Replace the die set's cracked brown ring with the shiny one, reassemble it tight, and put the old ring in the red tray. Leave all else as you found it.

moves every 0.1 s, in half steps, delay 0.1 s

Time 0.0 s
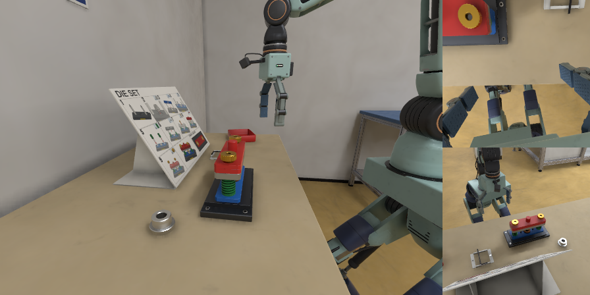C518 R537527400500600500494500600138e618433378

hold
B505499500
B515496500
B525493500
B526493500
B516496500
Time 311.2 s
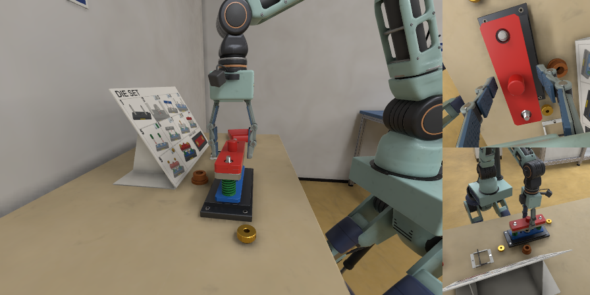C518 R507539369500600500402500518075e588439377

R501468496500496500478
R502444480500486500500
R503434458500476500500
R508462426500472500500
R509500402500472500500
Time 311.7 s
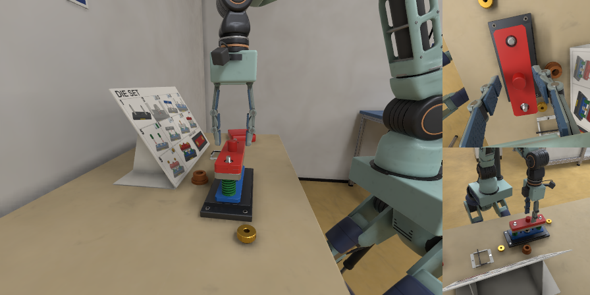C518 R507528364500600500400500508053e591437376

R510522390500474500500
R509530393500474500500
R509544402500474500500
R508560410498474500500
R507576432498474500500
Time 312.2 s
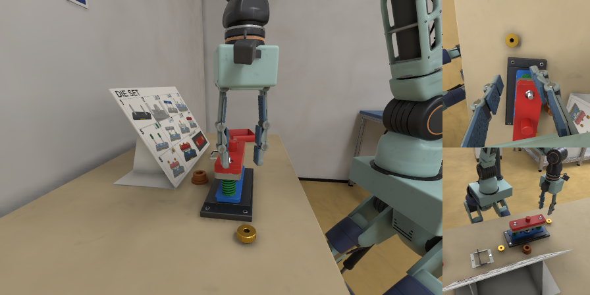C518 R510534337500600501402500482053e587440369

R506584456498474500500
R502568480500480502500
R501544494500490502500
R500520498498496502500
hold
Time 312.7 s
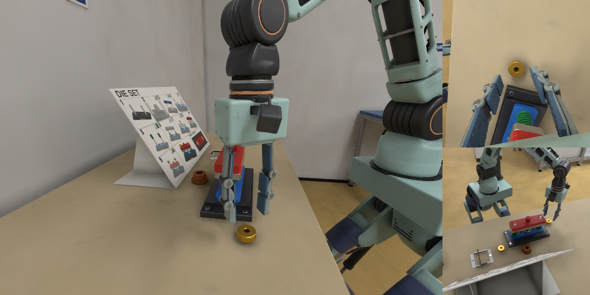C518 R511552326500600501407500464053e579444365

R500500502500500500500
hold
R500500500
R500510498
R500522498
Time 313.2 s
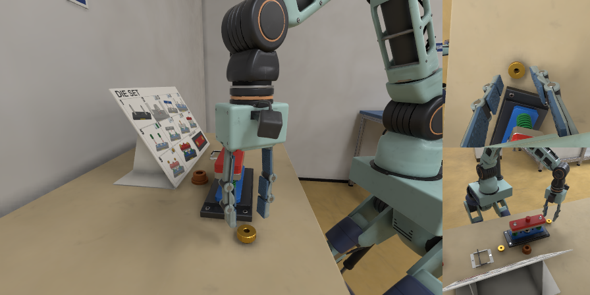C518 R511553326500600500407500463053e579444365

R498536498
R500542498
R500536498
R500522500
hold
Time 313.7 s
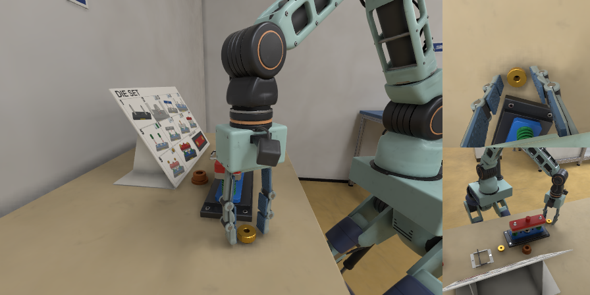C518 R511561326500600500407500463053e575447364

R500502500
R500500500500500500460
R500500500500500500460
R500500500500500500460
R500500500500500500460
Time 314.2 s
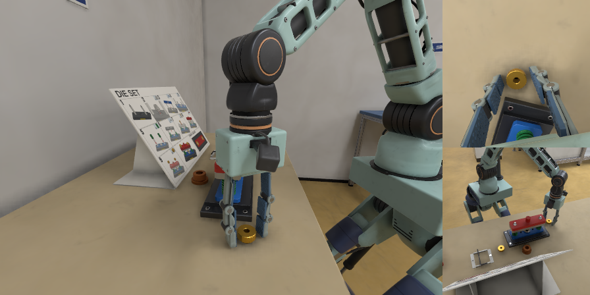C518 R511562326500600500407500463047e575447364

R500500500500500500465
hold
hold
hold
R500488500
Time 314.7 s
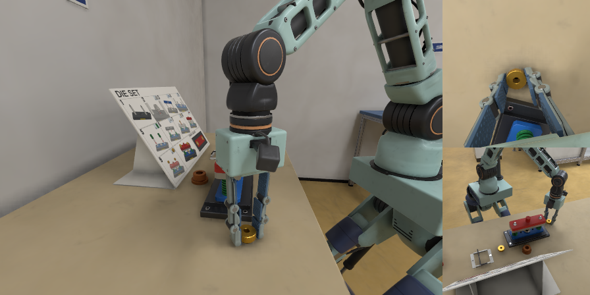C518 R511562326500600500407500463033e575447364

R500472500
R500444500500494500500
R500422502500484500500
R498410510500464500500
R493408521500444500500
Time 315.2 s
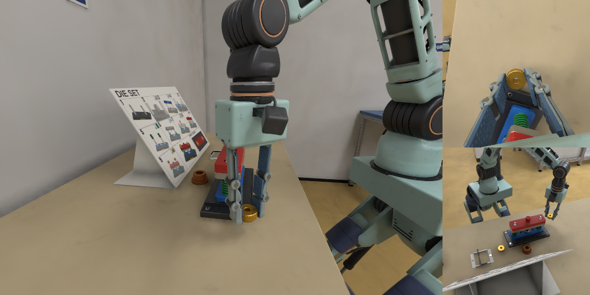C518 R511549326500600500411500455033e579444366

R489416541500436498500
R483426560500436498500
R477440575500438500500
R476454581500440500500
R480472571500442500500
